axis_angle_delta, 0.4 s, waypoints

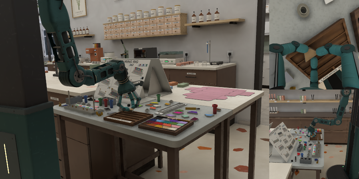R 457 -114 31, -5 -30 -95, -94 -31 15, 24, tips 0 -24 136, 12 7 132, -20 12 137. Base. Camera -617 -717 362, 86 47 -18, 47 -88 -5

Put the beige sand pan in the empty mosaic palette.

position: 0.1 0.0 -0.4; rotation: -0.13 0.82 -0.56 0.1; gripper: 1.0; thumb: 0.0 0.6 -0.3; index: 0.0 -0.1 0.0; middle: 0.9 -0.5 -0.5
